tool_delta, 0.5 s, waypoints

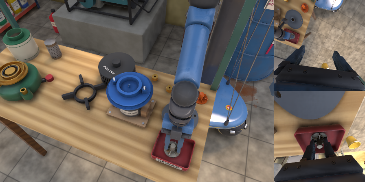R 96 683 271, -9 94 -33, 96 0 -28, 30. L 360 390 283, 0 100 0, 99 0 -15, 94. Base. Camera 716, -3 80 60, 100 4 0

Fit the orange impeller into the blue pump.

R518509455497506466507 L500500500 B500500500
